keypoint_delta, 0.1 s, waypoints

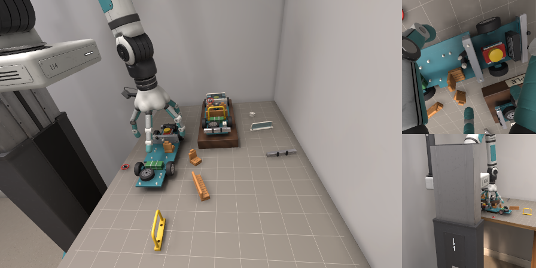R -166 309 529, 2 100 8, 98 -4 19, 143, tips 0 -79 147, 113 -36 129, 47 64 147, -47 64 147, -110 -36 132. Base. Camera 406, -6 55 84, 99 11 0

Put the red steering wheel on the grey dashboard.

R497495486519498513479503482t500508500i500499500m491489500r509488500l498499498
